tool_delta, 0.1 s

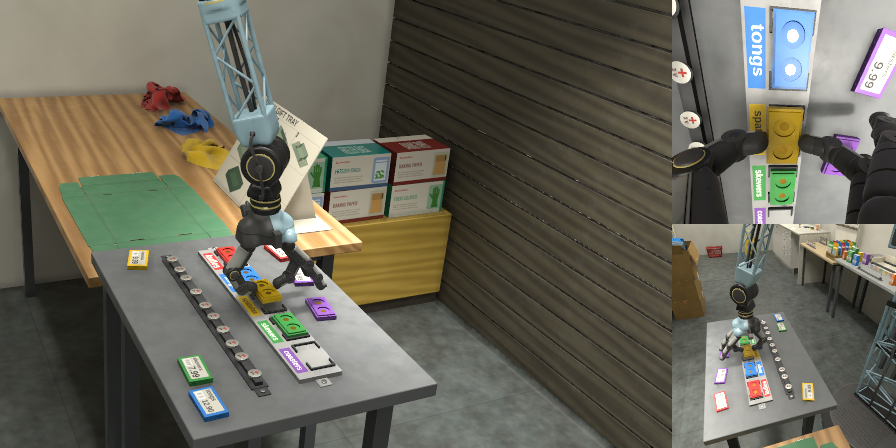R -66 806 1518, 6 100 3, 89 -7 46, 34, tips 0 -30 158, 30 110 168, 0 27 160, -30 110 168. Camera 846, 4 39 92, 100 -10 0

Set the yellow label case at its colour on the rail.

R494505507499500500485t500502499i500501500m500497499r500501500
